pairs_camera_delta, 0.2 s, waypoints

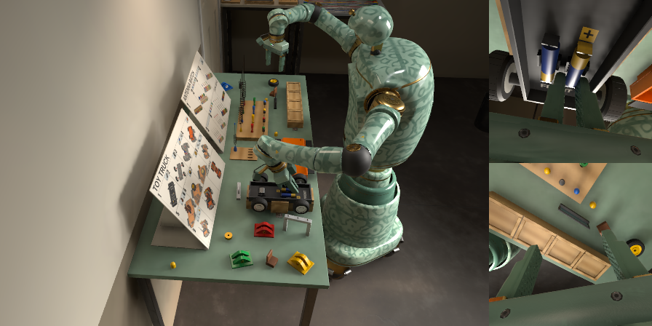R 137 -445 1700, -1 74 67, -67 -50 55, 71. L 179 92 1331, 50 67 55, 6 -66 75, 13. Base. Camera 1017, 0 -75 -66

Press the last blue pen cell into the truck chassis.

R: position x=+0 y=+0 z=+0 | L: position x=+1 y=+0 z=+0 rotation rx=+0.0 ry=+0.0 rz=+0.0 grip=+15 | base forward=+0 left=+0 turn_left=+0.0
